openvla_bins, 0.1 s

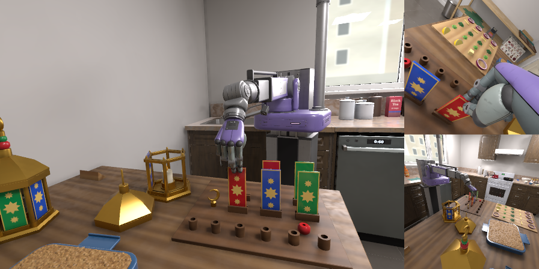R 97 92 598, 6 98 19, -31 20 -93, 0, tips 15 41 121, 23 53 121, 6 53 123, -8 30 72, -16 31 62. Base. Camera 1200, -6 -98 -19

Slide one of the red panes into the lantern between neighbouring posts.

128 128 128 128 128 128 0 128 128 128 128 128 128 128 128 128 128 128 127 127 128 127 128 128 128
